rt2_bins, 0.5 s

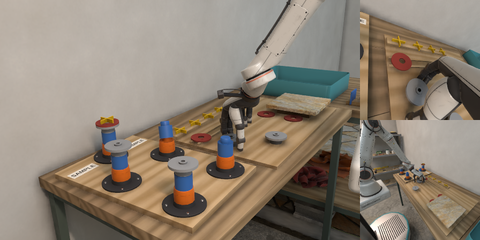R 575 -55 855, 0 1 -100, 67 -74 0, 93, tips 21 9 177, 33 123 178, 9 123 178, -14 57 94, -30 55 85. Base. Camera 151 1050 1355, 47 -81 -34, -87 -49 -4

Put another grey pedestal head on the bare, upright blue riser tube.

0 134 128 133 128 128 128 107 128 131 128 128 123 128 128 123 128 128 128 128 128 128 128 128 128 128
